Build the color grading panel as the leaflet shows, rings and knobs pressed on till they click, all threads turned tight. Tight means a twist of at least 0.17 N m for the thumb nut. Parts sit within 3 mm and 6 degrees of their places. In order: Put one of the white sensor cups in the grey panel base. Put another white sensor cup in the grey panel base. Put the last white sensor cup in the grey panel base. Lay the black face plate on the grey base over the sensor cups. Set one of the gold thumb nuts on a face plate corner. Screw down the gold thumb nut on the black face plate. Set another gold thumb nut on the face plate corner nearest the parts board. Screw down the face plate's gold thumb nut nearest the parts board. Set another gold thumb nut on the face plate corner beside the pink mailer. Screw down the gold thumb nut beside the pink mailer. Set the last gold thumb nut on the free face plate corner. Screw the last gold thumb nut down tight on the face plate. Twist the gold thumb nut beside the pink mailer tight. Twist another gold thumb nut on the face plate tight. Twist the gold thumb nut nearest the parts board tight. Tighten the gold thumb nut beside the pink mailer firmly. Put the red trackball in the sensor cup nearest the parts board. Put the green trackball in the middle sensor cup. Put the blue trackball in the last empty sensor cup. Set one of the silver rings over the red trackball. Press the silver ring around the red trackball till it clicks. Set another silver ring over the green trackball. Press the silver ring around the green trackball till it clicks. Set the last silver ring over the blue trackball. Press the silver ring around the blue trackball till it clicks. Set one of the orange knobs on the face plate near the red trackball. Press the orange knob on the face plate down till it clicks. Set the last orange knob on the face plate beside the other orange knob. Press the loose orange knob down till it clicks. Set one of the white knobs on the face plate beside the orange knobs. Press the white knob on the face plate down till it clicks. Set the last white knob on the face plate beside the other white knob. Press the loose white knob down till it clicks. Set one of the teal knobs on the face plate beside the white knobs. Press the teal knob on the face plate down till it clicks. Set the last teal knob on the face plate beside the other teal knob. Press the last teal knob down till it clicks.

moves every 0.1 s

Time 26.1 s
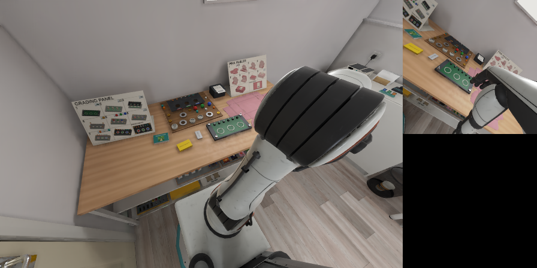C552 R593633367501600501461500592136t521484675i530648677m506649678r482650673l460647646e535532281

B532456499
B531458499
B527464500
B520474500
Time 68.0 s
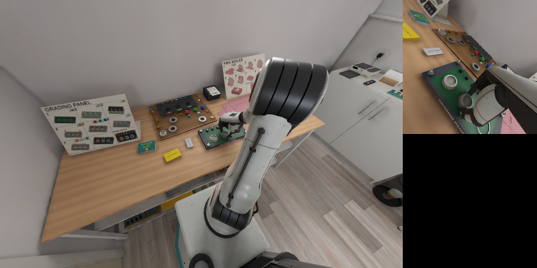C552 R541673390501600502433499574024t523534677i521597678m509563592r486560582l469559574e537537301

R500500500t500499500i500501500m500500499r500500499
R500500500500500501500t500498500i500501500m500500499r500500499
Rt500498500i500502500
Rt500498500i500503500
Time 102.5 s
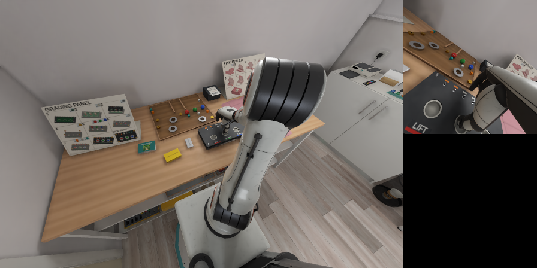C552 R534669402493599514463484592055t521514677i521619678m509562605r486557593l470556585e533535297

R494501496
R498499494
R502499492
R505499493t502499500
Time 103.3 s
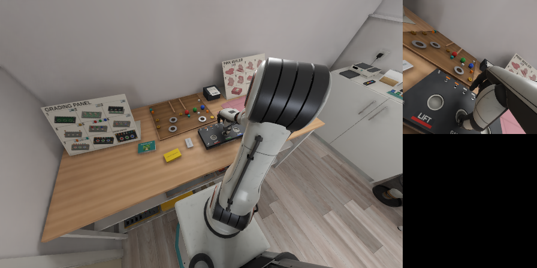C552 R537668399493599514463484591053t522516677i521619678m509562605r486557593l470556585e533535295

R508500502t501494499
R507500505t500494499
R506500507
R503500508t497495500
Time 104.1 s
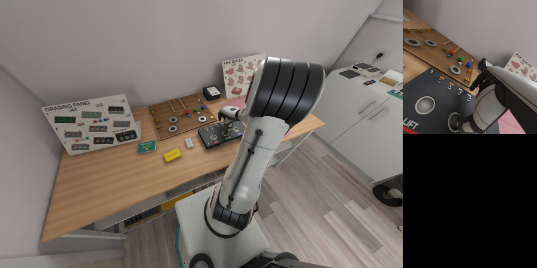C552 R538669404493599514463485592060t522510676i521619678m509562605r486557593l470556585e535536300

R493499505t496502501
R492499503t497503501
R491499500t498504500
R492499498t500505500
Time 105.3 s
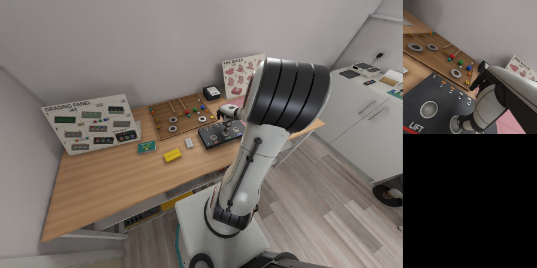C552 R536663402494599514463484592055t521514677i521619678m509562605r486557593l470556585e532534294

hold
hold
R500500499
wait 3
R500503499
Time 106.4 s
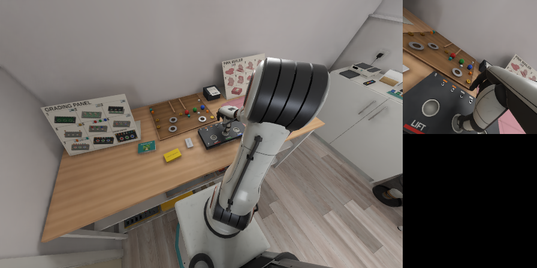C552 R535666401494599514463485592055t521514677i521619678m509562605r486557593l470556585e533535296

R494507500
R493504499
R493501496
R497499493
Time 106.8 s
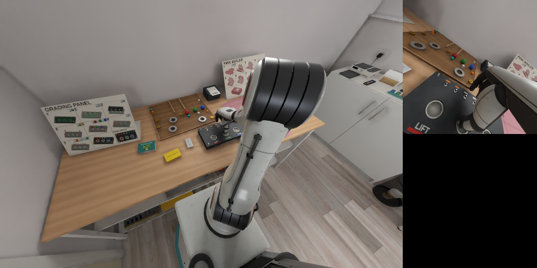C552 R533669401494599514463485592055t520515677i521619678m509562605r486557593l470556585e532535297

R502499492501500500500t501499500
R505499493
R507500494t503497500
R509500496
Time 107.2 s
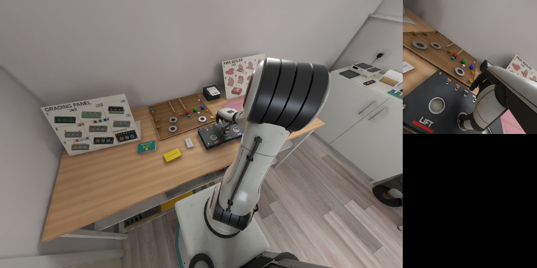C552 R535668399494599515463484591051t521518676i521619678m509562605r486557593l470556585e533534295

R510500497t501494500
R509500500t500493500
R508501503t500493500
R507501505t499493500
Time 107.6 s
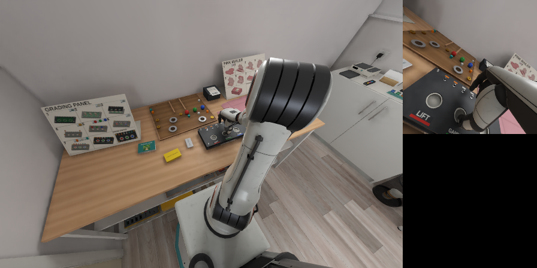C552 R538668399494599515463484591054t523516676i521619678m509562605r486557593l470556585e534535296

R505500507
R504500508t497493500
R502500509t495494500
R499500509
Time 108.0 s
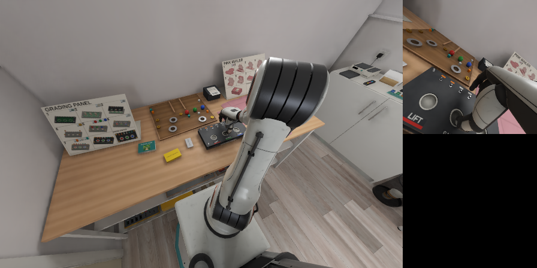C552 R540668402493599514464485592059t527510677i521619678m509562605r486557593l470556585e535536298

R497500509t492499500
R496499508t491502500
R494498506t493503500
R492498503t494503500
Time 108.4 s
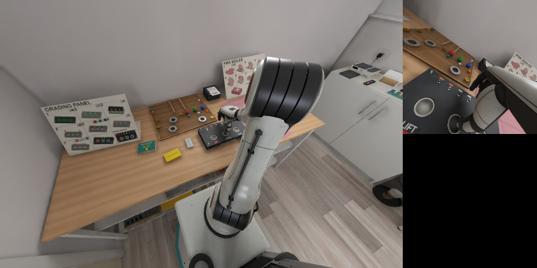C552 R537669405494599514463485592060t520509677i521619678m509562605r486557593l470556585e534536300

R491499501t496505500
R491499498t499505500
R492499496t501505500
R496498493t502504500
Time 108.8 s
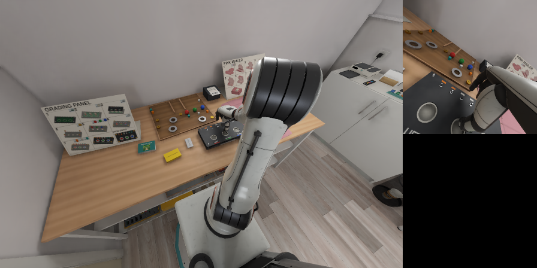C552 R534668405494599515463484592056t517513677i521619678m509562605r486557593l470556585e533536299

R501497491t503503500
R504493493t503500500
R505490496t503499500
R504489498
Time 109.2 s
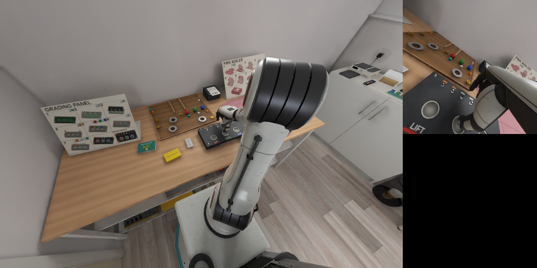C552 R535666402494599515463484591054t520515677i521619678m509562605r486557593l470556585e533535295

R504490498t501499500
R503493499
hold
hold
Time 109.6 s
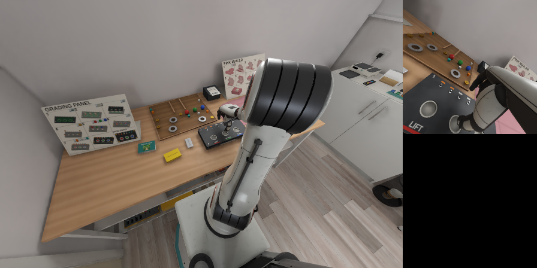C552 R536663402494599515463484591055t521514677i521619678m509562605r486557593l470556585e532534293

hold
hold
B500504500
B500516500
B500532500
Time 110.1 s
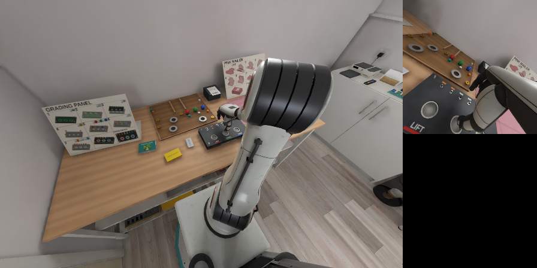C552 R536663402493599515463484591055t521514677i521619678m509562605r486557593l470556585e531534293

B499545500
R498498499500500499500 B499552500
B499551500
B500543500
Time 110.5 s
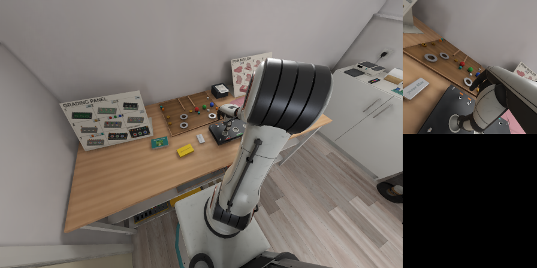C552 R536663402494599515463484591055t521514677i521619678m509562605r486557593l470556585e533534294

B500530499
B500513500
hold
hold
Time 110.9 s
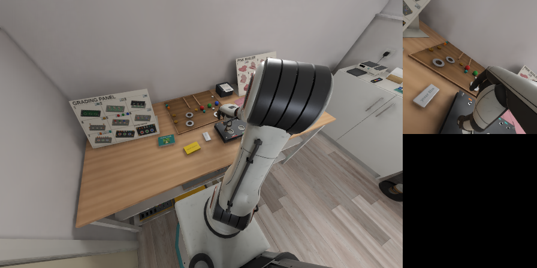C552 R536663402495599515463484591055t521514677i521619678m509562605r486557593l470556585e532534294

hold
hold
hold
hold
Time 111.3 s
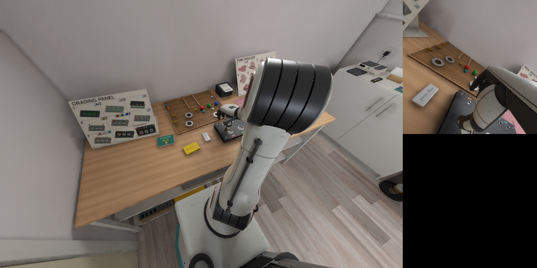C552 R536663402494599514463484591055t521514677i521619678m509562605r486557593l470556585e532534294

R498495501
R495490505
R488487514
R480488523t500503500i500497500
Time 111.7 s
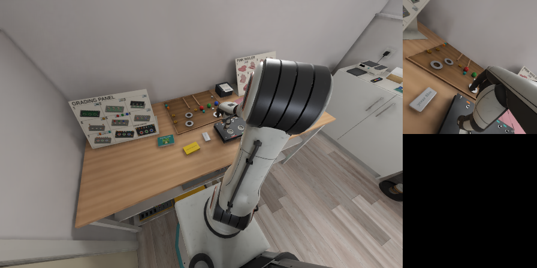C552 R534659405494599515463484591055t521514677i521619678m509562605r486557593l470556585e531534293

R473491531499499500500t500508500i500492500
R469494536499498499500t500512500i500488500
R467496538499498499500t500511500i500488500
R467498538498497499500t500510500i500488500
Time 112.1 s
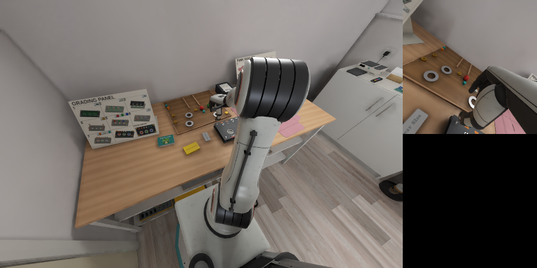C552 R521657420495599512461487591038t521526677i521607678m509562605r486557593l470556585e529536302

R466498539498497499500t500509500i500494500
R467498539499497499500t500503500i500494500
R467499538499496499500t500504500
R467501538499496499500t500503499i500495499
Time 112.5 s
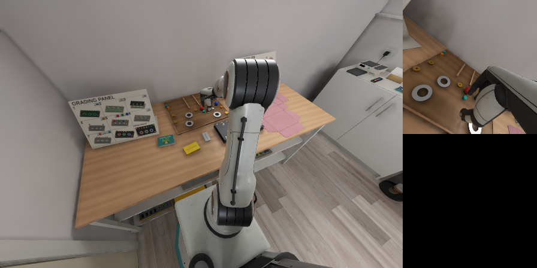C552 R507657437497600507456492589026t521533677i521599678m509562605r486557593l470556585e526543316

R467504538499497499500t500502500i500499500
R468508536498497499500t500501500
R474515530499497499500
R480520524499497499500
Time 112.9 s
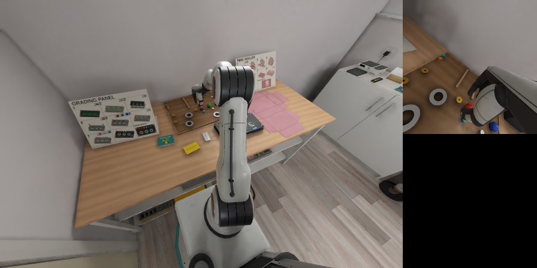C552 R494661452499600502451497587024t521535677i522598678m509562605r486557593l470556585e521553331

R488519513499497500500
R495513505
R500506500
R501501499501500500500
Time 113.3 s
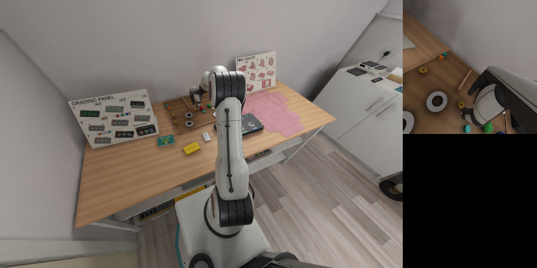C552 R490667456499600501449499586024t521535677i522598678m509562605r486557593l470556585e520559336

hold
hold
hold
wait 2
R501498499
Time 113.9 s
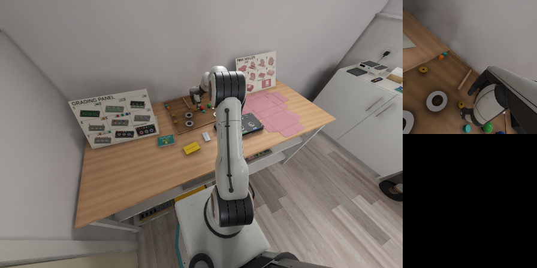C552 R490668456500600501449499586024t521535677i522598678m509562605r486557593l470556585e520559336

hold
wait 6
R501499499
R500501499i500498500
R499506498t500504499i500495499m500500499r500500499l501500499
